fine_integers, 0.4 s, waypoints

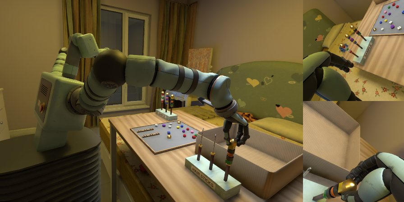R 388 -686 970, -1 1 -100, 82 -57 -1, 17, tips 10 24 105, 18 54 106, 4 55 105. L 530 240 1078, 0 0 -100, -77 64 0, 81, tips 13 10 103, 18 -89 104, 3 -90 105. Base. Camera -140 -858 1209, 66 71 -23, 74 -67 5
38778,-68607,96990,-27772,-14465,93,1749,975,2436,10452,1799,5409,10570,354,5481,10491,52980,24029,107778,13334,-28439,39,8060,1277,1034,10331,1779,-8904,10426,344,-8953,10525,0,0,0

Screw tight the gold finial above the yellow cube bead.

38844,-68582,96998,-30486,-7328,184,296,1632,4440,9849,1687,4001,10138,355,4890,10292,52992,23987,107760,13331,-28440,32,8060,1277,1034,10331,1779,-8904,10426,344,-8953,10525,3,2,2
